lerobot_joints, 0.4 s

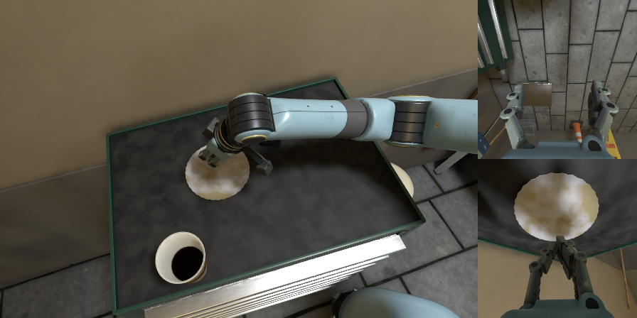R joints 22 46 89 26 -88 40, 526 -592 68, 36 -34 -87, 70 72 1, 0. L joints 50 0 55 0 -105 0, 618 241 3, 0 0 -100, 0 100 0, 104. Torso joints 541. Camera 513 -234 639, -7 -50 -86, -96 26 -7
{"right_j1.pos": 22.4, "right_j2.pos": 46.1, "right_j3.pos": 88.9, "right_j4.pos": 26.4, "right_j5.pos": -88.2, "right_j6.pos": 40.3, "right_grip.pos": 0, "left_j1.pos": 49.9, "left_j2.pos": 0.0, "left_j3.pos": 55.4, "left_j4.pos": 0.0, "left_j5.pos": -104.5, "left_j6.pos": 0.0, "left_grip.pos": 100, "t1.pos": 541.5}

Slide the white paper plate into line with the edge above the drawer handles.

{"right_j1.pos": 21.2, "right_j2.pos": 44.7, "right_j3.pos": 87.7, "right_j4.pos": 24.4, "right_j5.pos": -86.0, "right_j6.pos": 40.6, "right_grip.pos": 0, "left_j1.pos": 49.9, "left_j2.pos": 0.0, "left_j3.pos": 55.3, "left_j4.pos": 0.0, "left_j5.pos": -104.5, "left_j6.pos": 0.0, "left_grip.pos": 100, "t1.pos": 541.5}
